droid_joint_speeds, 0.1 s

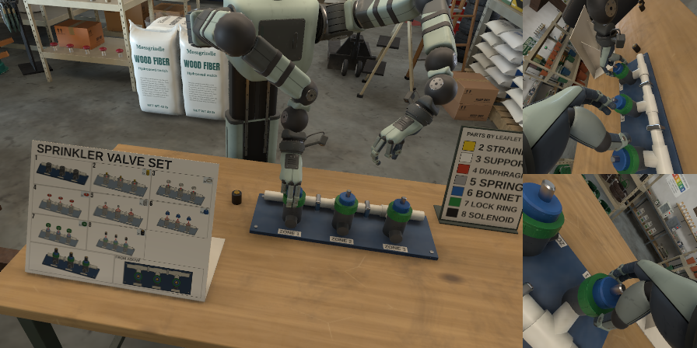R joints 106 4 50 104 70 25 34, 489 -93 90, -1 -1 -100, 92 -40 0, 48, tips 1 8 103, 19 69 105, 4 68 105, -9 36 47. L joints 121 31 35 87 10 -42 -98, 532 137 199, 0 -1 -100, -7 100 -1, 42, tips 12 -12 104, 20 -66 105, 5 -67 105, -8 -34 56. Torso joints 801. Base. Camera 1172 -448 707, -76 30 -58, 33 94 4

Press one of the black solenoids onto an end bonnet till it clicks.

[0.02, 0.01, -0.02, 0.02, -0.05, 0.00, -0.16, 0.55, -0.066, -0.013, -0.011, 0.000, 0.000, 0.000, 0.005, -0.012, 0.000, 0.000, 0.000, 0.000, 0.01, 0.00, 0.00, 0.01, 0.00, 0.01, 0.01, 0.48, 0.000, 0.000, 0.000, 0.000, 0.000, 0.000, 0.000, 0.000, 0.000, 0.000, 0.000, 0.000, 0.000, 0.000, 0.000, 0.00]
